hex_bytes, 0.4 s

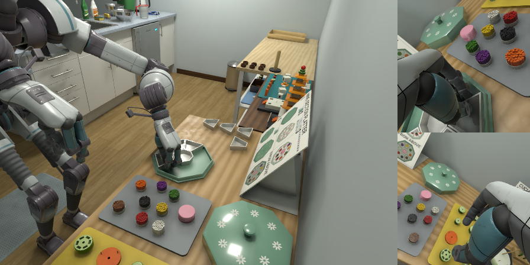R -281 363 450, 0 100 0, 92 0 -40, 28, tips 21 25 153, 22 91 155, 9 54 93. L -88 612 717, -2 100 2, -66 -3 75, 1, tips 21 -45 153, 33 -66 155, 8 -67 154. Base. Camera 647, 3 55 84, 100 -5 0

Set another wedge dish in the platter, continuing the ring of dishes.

800800800800800800C4C8008008008008008008008008007CE7FB6C27FD7FF81DD727FD8957FF80175580380D7737F8800800800
